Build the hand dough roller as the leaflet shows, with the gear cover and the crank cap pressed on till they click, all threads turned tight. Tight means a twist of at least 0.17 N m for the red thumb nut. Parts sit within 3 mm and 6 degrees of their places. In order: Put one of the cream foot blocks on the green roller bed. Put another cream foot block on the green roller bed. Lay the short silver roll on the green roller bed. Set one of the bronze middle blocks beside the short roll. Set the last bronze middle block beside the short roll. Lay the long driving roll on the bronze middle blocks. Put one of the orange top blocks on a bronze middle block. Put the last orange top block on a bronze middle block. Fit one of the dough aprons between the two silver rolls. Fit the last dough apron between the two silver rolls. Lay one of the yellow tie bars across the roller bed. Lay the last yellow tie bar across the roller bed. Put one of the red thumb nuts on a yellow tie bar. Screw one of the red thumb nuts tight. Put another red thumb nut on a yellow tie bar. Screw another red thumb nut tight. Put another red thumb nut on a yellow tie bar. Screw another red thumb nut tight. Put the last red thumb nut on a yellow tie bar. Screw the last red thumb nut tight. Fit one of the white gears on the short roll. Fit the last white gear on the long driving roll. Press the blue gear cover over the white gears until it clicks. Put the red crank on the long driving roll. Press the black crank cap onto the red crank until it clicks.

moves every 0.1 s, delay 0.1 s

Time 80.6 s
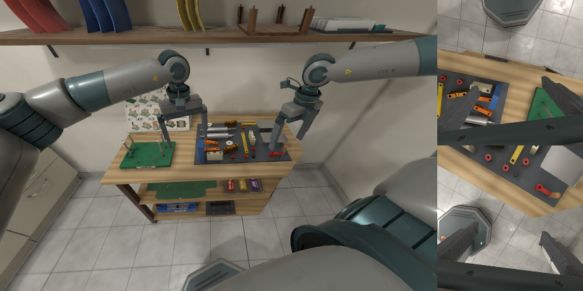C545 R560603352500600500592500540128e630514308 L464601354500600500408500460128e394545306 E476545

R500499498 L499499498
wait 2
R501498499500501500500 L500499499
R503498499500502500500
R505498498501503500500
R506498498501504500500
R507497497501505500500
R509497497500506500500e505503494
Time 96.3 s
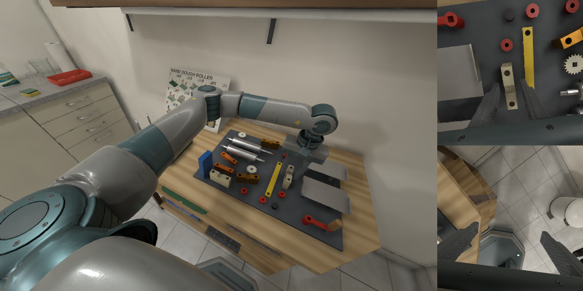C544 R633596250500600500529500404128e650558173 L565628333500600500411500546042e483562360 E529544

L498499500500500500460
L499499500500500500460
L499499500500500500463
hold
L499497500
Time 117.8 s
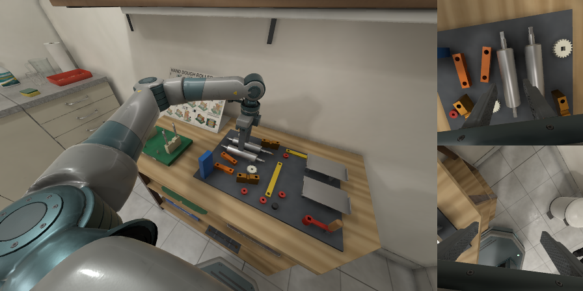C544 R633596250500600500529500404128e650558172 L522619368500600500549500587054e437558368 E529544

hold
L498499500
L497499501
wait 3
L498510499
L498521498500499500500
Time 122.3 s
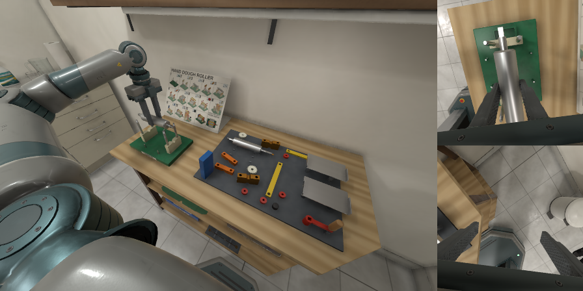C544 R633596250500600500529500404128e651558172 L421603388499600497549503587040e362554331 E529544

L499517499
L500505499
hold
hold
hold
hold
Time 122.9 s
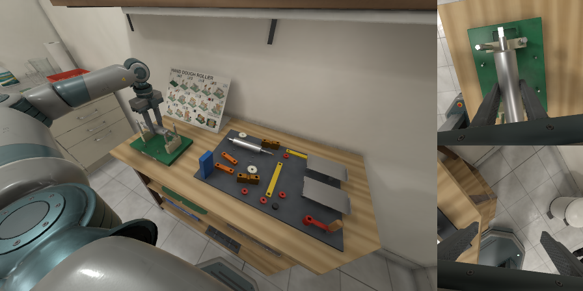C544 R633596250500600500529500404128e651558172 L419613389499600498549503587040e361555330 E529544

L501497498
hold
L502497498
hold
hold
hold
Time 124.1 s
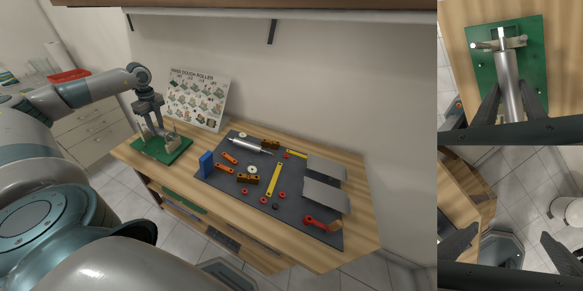C544 R633596250500600500529500404128e651558172 L420617388499600498549503587040e361556330 E529544

L500509499
L500509499
L500508499
L500507498
L500504498
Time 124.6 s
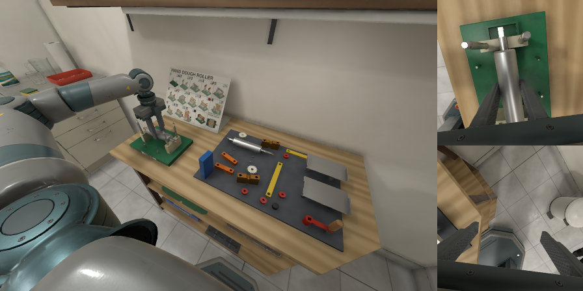C544 R633596250500600500529500404128e651558172 L420622389499600498549503587040e361557329 E529544

hold
hold
L500501499500500500540
L500501499500500500540
L500501499500500500540
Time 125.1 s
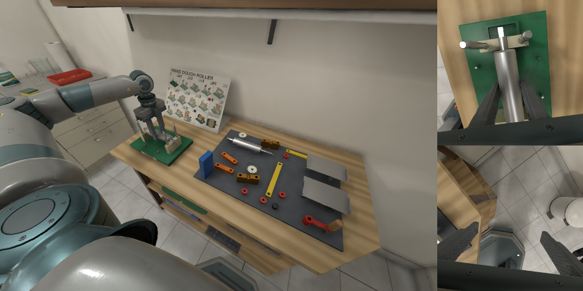C544 R633596250500600500529500404128e651558173 L420623389499600498549502587058e361557330 E529544

L500499499500500499537
hold
hold
L500497499
L500488499
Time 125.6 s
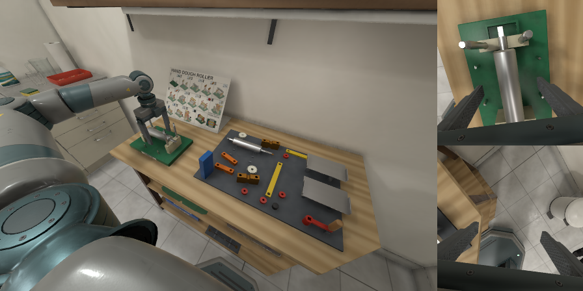C544 R633596251500600500529500404128e651558173 L420623389500600498549502587110e360557329 E529544

L500476499
L503459497500503500500
L508446494500506500500
Re501501501 L522443486500510500500e512488514
L537448478500513500500e517488518
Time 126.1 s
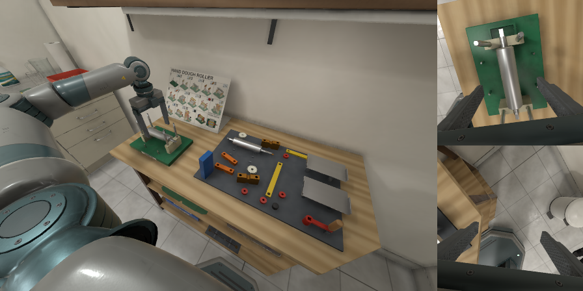C544 R633596251500600500529500404128e651558173 L422609388500600498553502585110e361556330 E529544

L553461470499517501500e524487525
L562473465499519501500e528492529
L567482462499521500500e534492532
L568488461499522499500e538493533
L569494460499523499500e542494534
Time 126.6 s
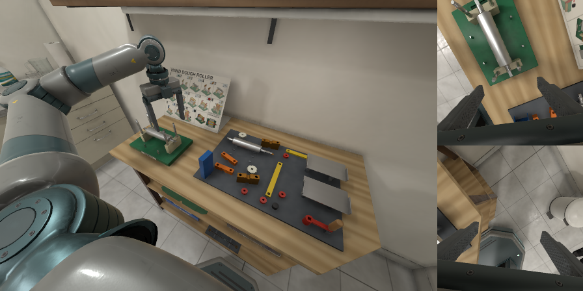C544 R633595251500600500529500404128e651559173 L446594374499600498573502568110e371551340 E529544

L570499460499524499500e548493535
L570504460499525499500
L570507461499525499500
L570511461499525499500
L569514461500524498500
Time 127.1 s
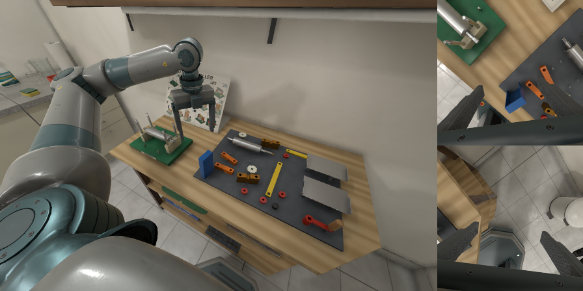C544 R633595250500600500529500404128e651558173 L476594358498600499593502537110e392547355 E529544

L569517462500523498500
L568519462500522498500
L568521463500521499500e576507519
L566524464500520499500
L560531467500517499500
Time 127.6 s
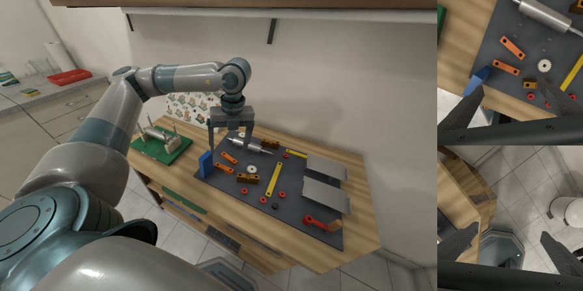C544 R633596250500600500529500404128e650559173 L506603341498600499600502504110e423550366 E529544

L551538471500514498500
L534537480500510498500
L518531489500507498500
L505518496
L500508499
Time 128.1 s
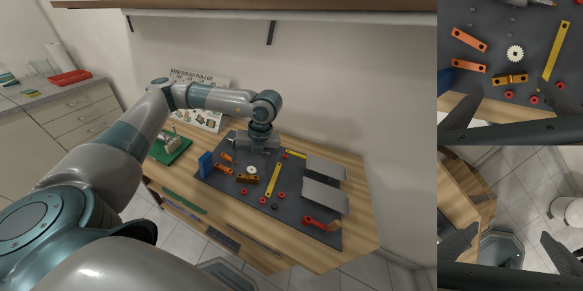C544 R633597250500600500529500404128e650558173 L523618332499600500599501486110e447559368 E529544

hold
L499500500
hold
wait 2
L498500500
L497500500
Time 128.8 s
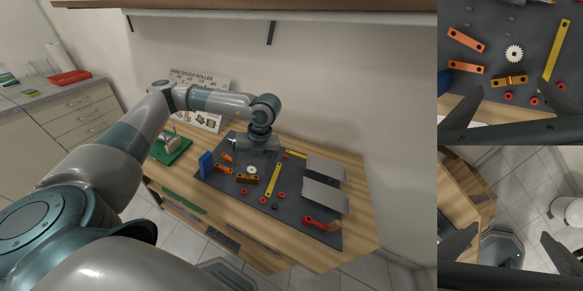C544 R633596250500600500529500404128e650559172 L523619332500600500599500485110e447560368 E529544

hold
hold
L498499500
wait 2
L499509500
L499519500
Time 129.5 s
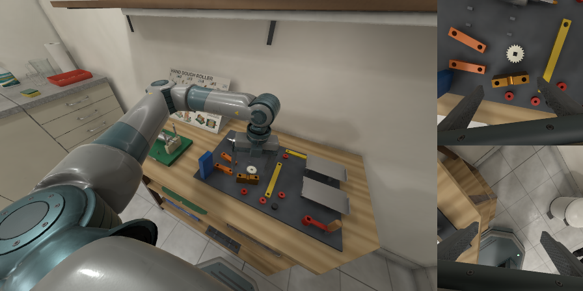C544 R633596250500600500529500404128e650559173 L523619332500600500599500485110e446560368 E529544

L498527499
L498528500
L499525499
L499520499
L499512499
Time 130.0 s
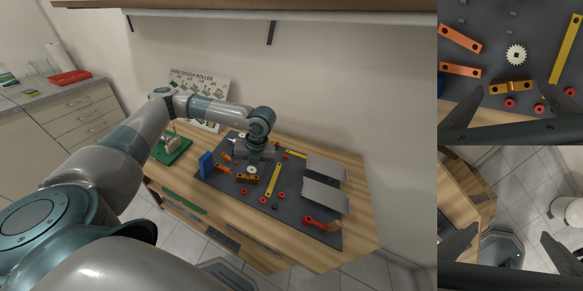C544 R633596250500600500529500404128e650559172 L522630332500600500599500485110e446567368 E529544

hold
L499501500
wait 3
L499499500500500500460
L499499500500500500460
L499499500500500500460
hold
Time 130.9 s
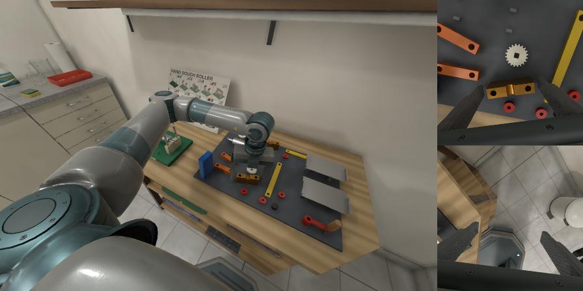C544 R633596250500600500529500404128e650559172 L523633332500600500599500485110e445569367 E529544

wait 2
L498499499500500500460
L498499499500500500490
L498498499500500500490
L499488499500500500490e503491501
L498475500500499500500e502480502
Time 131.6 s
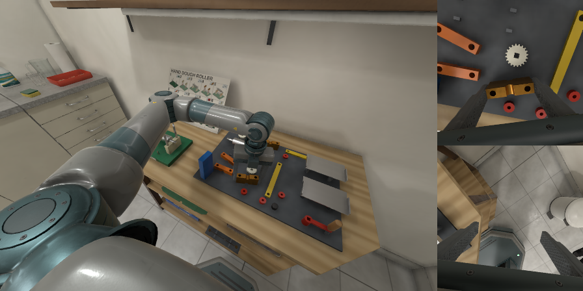C544 R633596250500600500529500404128e650558172 L522633332500600500599500485088e445569367 E529544

L493455504501495500500e495471503
L483440509501489500500e483462503
Re501499501 L468438517500483500500
L454444523500479500500
L444452529500476500500
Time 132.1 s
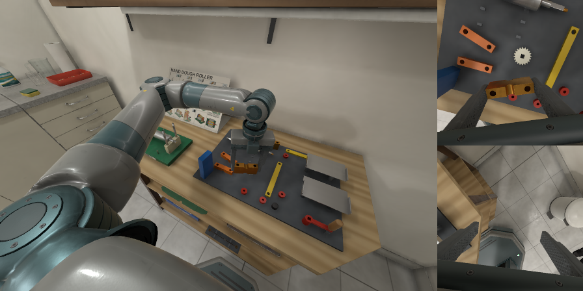C544 R633595250500600500529500404128e650558173 L518614335500600500600500496088e440556368 E529544

L439458532500474500500
L437464533500472500500
L435469534500471500500
L433474535500470500500
L431479537500469501500
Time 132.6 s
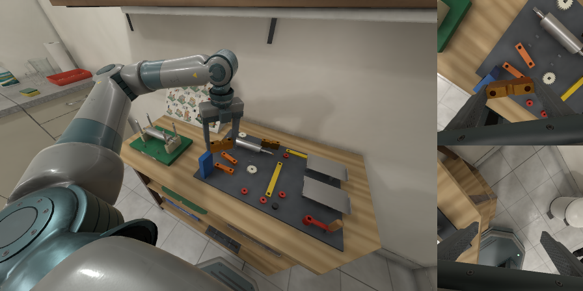C544 R633595250500600500529500404128e650558172 L493597348500600500594500535088e411547363 E529544

L430485537500470501500e435498469
L429489537500471501500
L429492537501473500500
L430495537501475501500
L433498536501478501500
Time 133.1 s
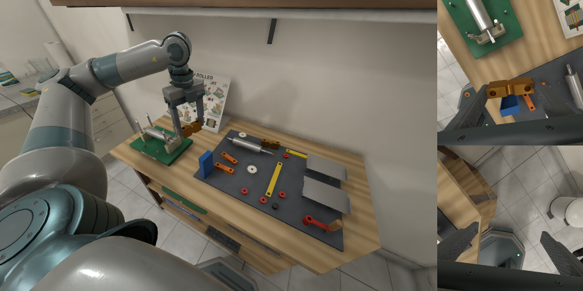C544 R633595250500600500529500404128e650558172 L463591364500600499570500571088e383547349 E529544

L438500532500482501500
L452501525500487500500
L468500516501492500500
L484499508
L493498503
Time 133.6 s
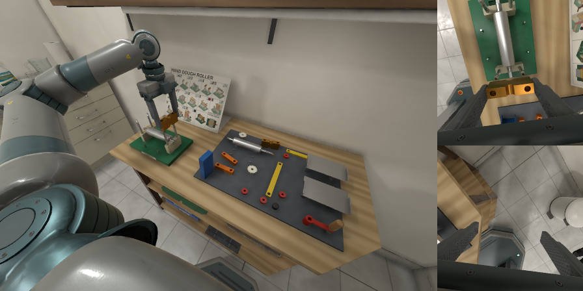C544 R633595250500600500529500404128e651558172 L440592377501600499550500587088e369550338 E529544

hold
hold
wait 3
L502497498
hold
hold
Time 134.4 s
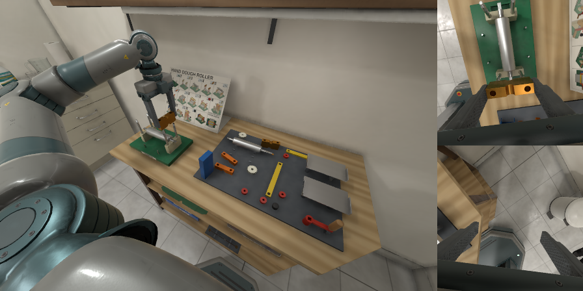C544 R633595250500600500529500404128e651558172 L438592378500600500549500587088e368551337 E529544

hold
hold
L499501499500499501500
L499505499
L499509499
L499510499
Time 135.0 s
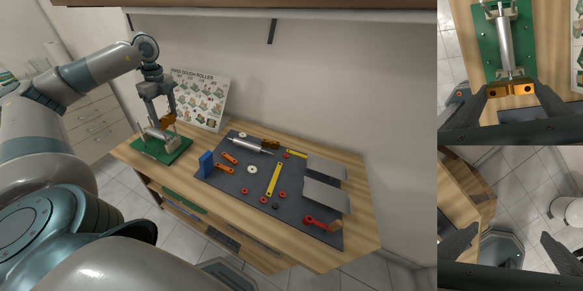C544 R633595250500600500529500404128e651558172 L438593378499600500549501587088e369551338 E529544

L499510499
L499510498
L500510498
L500512499
L500519499
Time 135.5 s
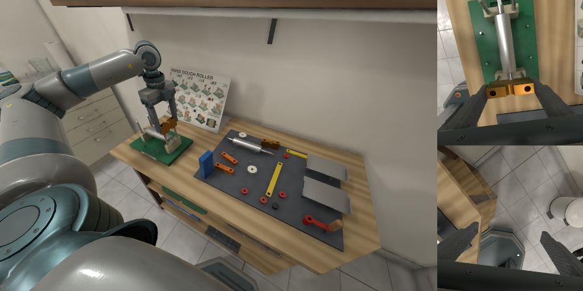C544 R633595250500600500529500404128e651558172 L438599378499600500548500587088e368552337 E529544

L499528499
L500532498
L500531499
L500523499
L500516499
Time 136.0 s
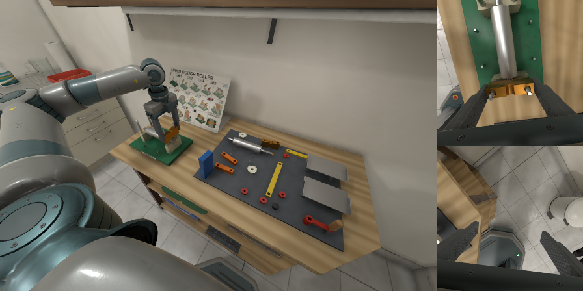C544 R633595250500600500529500404128e651558172 L438612378499600500548501588088e366555336 E529544

L500507499
L500502498
hold
hold
hold
L500500499500500500512
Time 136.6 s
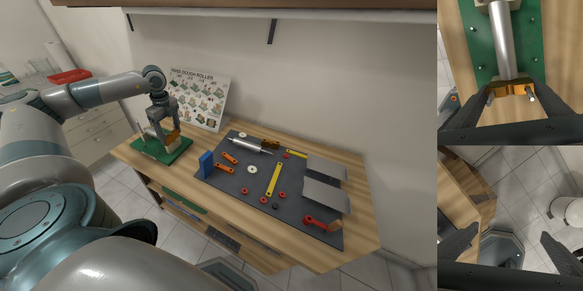C544 R633595250500600500529500404128e651558173 L438615378499600500548500587088e366556335 E529544

hold
hold
hold
L499493499e502496503
L499483499e503494502
L501469499e505491504
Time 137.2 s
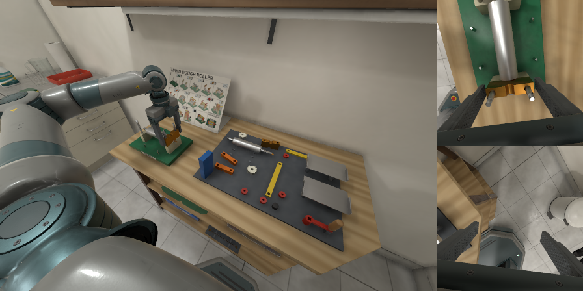C544 R633596251500600500529500404128e651558173 L438615378499600500548500587100e366556335 E529544

L503457499e508490507
L511454500500499500500e515489514
L524460500e524490522
L542475501499498501500e535491531
L560493502500498500500e547494538
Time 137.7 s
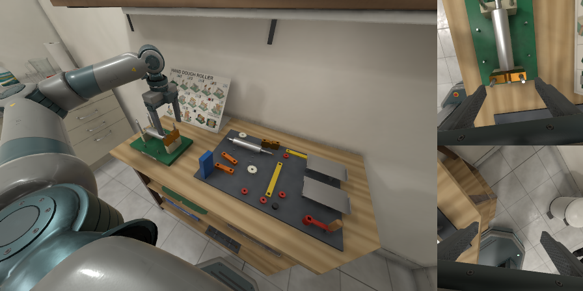C544 R633596251500600500529500404128e651558173 L442599379499600500548500588100e370552339 E529544

L572506502500497500500e556495541
L577513502500496500500
L578515502500496500500
L578515502500496499500
L578516503501496499500
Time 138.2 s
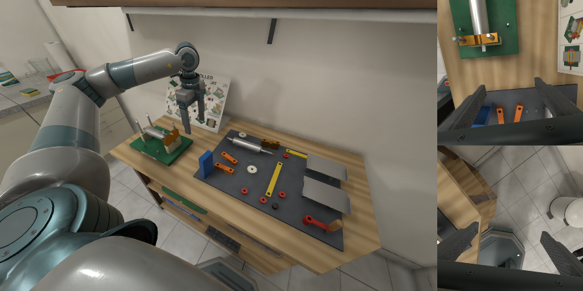C544 R633595250500600500529500404128e651558173 L471600380498600500544501590100e393550356 E529544

L578516503501495499500
L578516503501495499500
L578515503500495499500
L578515502500496499500
L578515503501496499500e574505507
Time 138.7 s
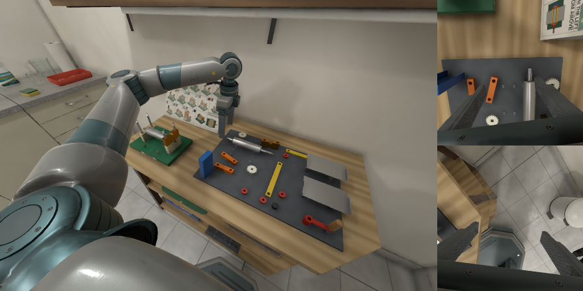C544 R633595250500600500529500404128e650558172 L506608381499600499537501593100e424552366 E529544

L578516503501496499500e575503502
L578516503501496498500e577505498
L576515504501496499500
L573514504
L562512503501498499500
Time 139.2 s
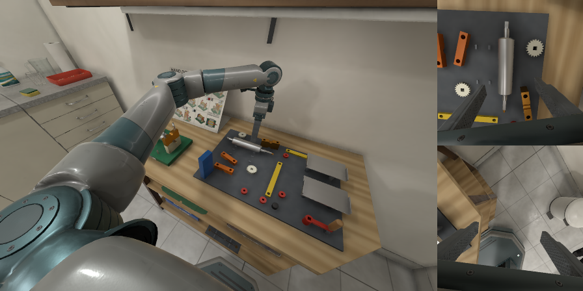C544 R633595250500600500529500404128e650558172 L540615382499600499531502595100e457554367 E529544

L545509502
L526504502
L511501502
hold
hold
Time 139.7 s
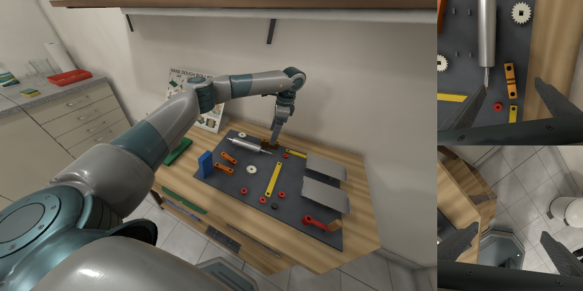C544 R632596250500600500529500404128e650558172 L559619383499600499530501596100e477556362 E529544

hold
hold
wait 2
L497499500
hold
hold
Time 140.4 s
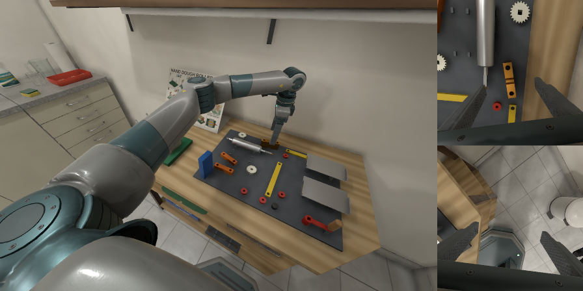C544 R633596250500600500529500404128e650558172 L559619383500600500530501596100e477556362 E529544

hold
L498499500500499500460
L498499500500499500460
L498499500500500500460
L499499499500500500475
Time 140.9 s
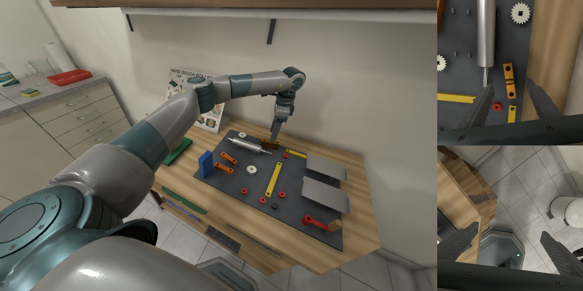C544 R633596250500600500529500404128e650558172 L559619383499600500529501596058e476556363 E529544

hold
L499499499
L499500500
L498507499500501499500
L498515499
L498523499
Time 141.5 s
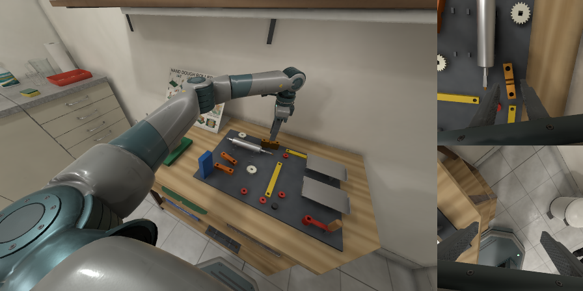C544 R633596250500600500529500404128e650558172 L559619383500600500529501596042e476556363 E529544

L498525499501501500500
L499523499
L499518499
L499511499
hold
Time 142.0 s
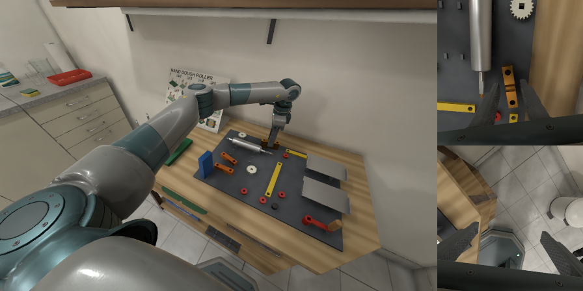C544 R633596250500600500529500404128e650558172 L559629383500600500530500595042e476562363 E529544

hold
hold
L498499500500500500460
L498499500500500500460
L498499500500500500473
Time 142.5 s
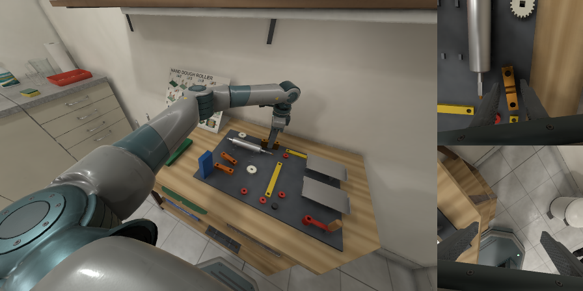C544 R633596250500600500529500404128e650558172 L559631383500600500530500595027e476563363 E529544

hold
L499497500
L498488500
L495477500500501499500
L485466499500504499500
L471462498500507500500
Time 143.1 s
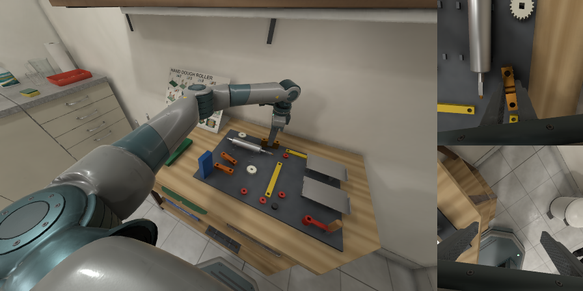C544 R633596250500600500529500404128e650558172 L558628383500600500531500595020e475561362 E529544

L453466498500511500500
L438470498500515500500
L428475498499518500500
L425476498499520500500
L425476498500522500500
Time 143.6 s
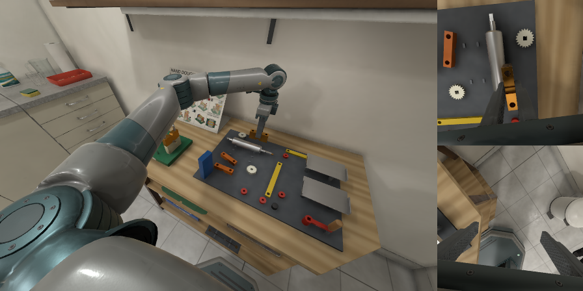C544 R633596250500600500529500404128e650558172 L539615383500600501547499588020e454555367 E529544

L425476498500524500500
L425476498500526500500
L425477498500527501500
L425477498500528501500
L425476498500528501500
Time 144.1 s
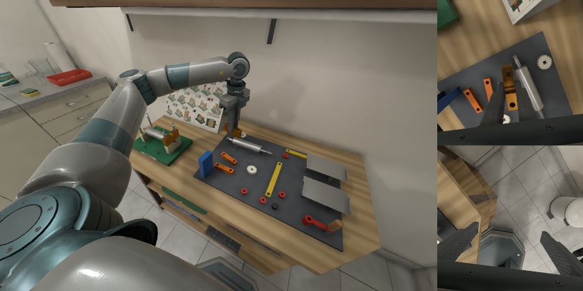C544 R633596250500600500529500404128e650558172 L507606382501600501575498566020e423552366 E529544

L424476498500529501500e437493479
L425476498500529500500e437494475
L425477499500529500500e440493472
L425478500499529501500
L424478502499528501500
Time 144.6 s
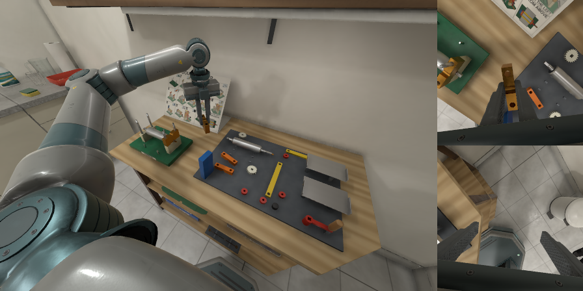C544 R633596250500600500529500404128e650558172 L475597382501600501596498529020e395549357 E529544

L425478503499528501500
L425479505500527501500
L425481507500526501500
L425482511500524501500
L426484515500523500500
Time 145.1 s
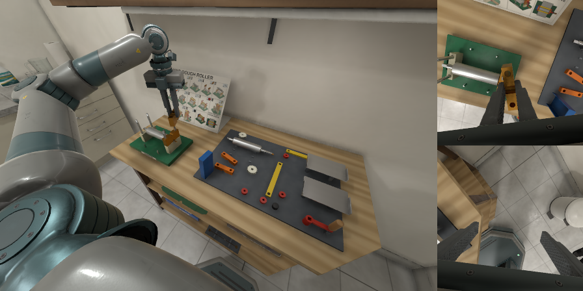C544 R633595250500600500529500404128e651558172 L443588384500600500599500488020e374549342 E529544

L430488520500520500500
L435492524500518501500
L439499526500515501500
L443505526500513501500
L456512520500509501500
